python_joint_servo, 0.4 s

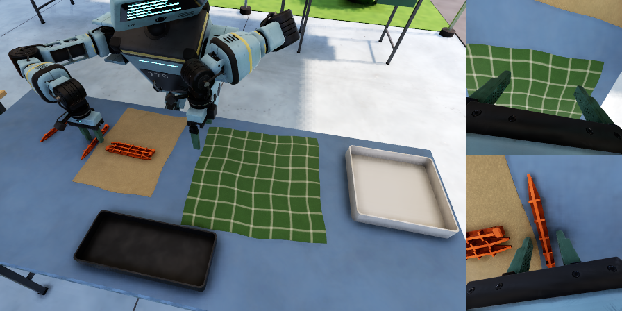R joints 127 36 -88 106 94 -93 68, 499 -147 19, 0 1 -100, 3 -100 0, 42. L joints 0 136 42 105 126 -80 -49, 482 287 149, 0 0 -100, -100 0 0, 110. Torso joints 317. Base. Camera 1051 514 750, -63 -14 -76, -24 97 3
right.servo_j([2.210, 0.636, -1.542, 1.849, 1.638, -1.615, 1.188])
right.gripper.move(0.042)
left.servo_j([0.006, 2.380, 0.727, 1.832, 2.203, -1.399, -0.859])
left.gripper.move(0.110)
torso.move(0.317)
base.move(0.000, 0.000, 0.000)

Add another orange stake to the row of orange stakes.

right.servo_j([2.207, 0.636, -1.543, 1.849, 1.636, -1.614, 1.187])
right.gripper.move(0.010)
